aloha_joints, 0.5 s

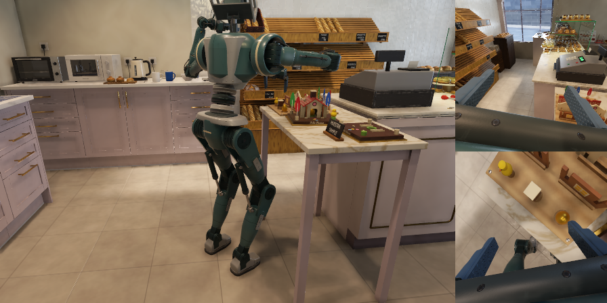R joints 83 27 -82 129 -110 89 84, 349 -12 1007, 27 21 -94, 30 -94 -12, 110. L joints 30 62 42 129 -89 83 0, 363 352 1353, 91 -39 -12, -41 -88 -24, 110. Torso joints 422. Base. Camera -994 -1101 1226, 62 70 -34, 75 -67 -1
[0.532, 1.090, 0.731, 2.249, -1.559, 1.452, 0.003, 1.00, 1.441, 0.465, -1.430, 2.250, -1.919, 1.551, 1.465, 1.00, 0.422, 0.000, 0.000, 0.000]

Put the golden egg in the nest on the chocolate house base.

[0.530, 1.087, 0.733, 2.251, -1.560, 1.453, 0.002, 1.00, 1.609, 0.464, -1.727, 2.336, -2.082, 1.564, 1.854, 1.00, 0.422, 0.000, 0.000, 0.000]
